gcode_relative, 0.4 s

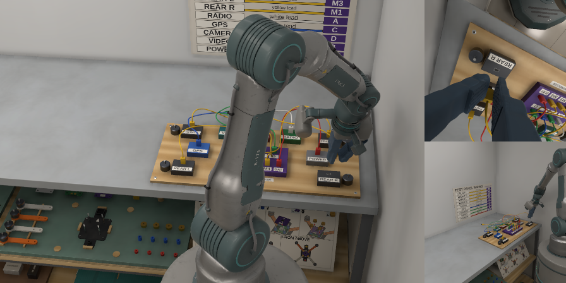R 272 -332 873, 25 2 -97, 19 98 7, 10. Base. Camera -833 223 1964, 74 -17 -65, -24 -97 -3

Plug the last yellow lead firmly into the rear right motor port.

G91 G1 X-2.4 Y5.6 Z-33.1 A-0.4 B0.0 C-1.8 S0.0
